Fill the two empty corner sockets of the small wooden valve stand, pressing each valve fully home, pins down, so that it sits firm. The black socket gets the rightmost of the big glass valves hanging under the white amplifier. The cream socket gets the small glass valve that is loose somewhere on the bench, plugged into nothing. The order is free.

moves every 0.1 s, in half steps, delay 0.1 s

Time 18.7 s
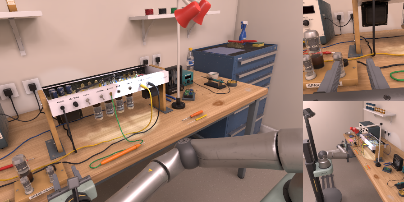C524 R428607362443500582582500557043e524608376

R590474568
R586478574
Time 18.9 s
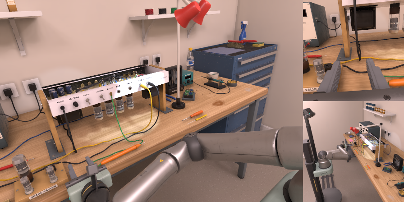C524 R438604369443500582582500557043e531609385

R585482578
R584484581
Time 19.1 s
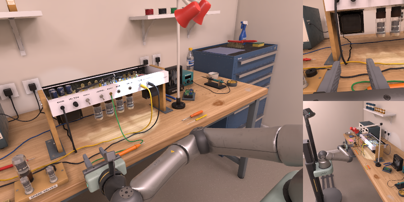C524 R448601377443500582582500557043e540609393

R584482583e598502560
R582482581
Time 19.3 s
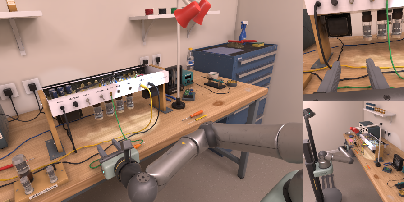C524 R457599386443500582582500557043e550608401

R581484580
R581484580
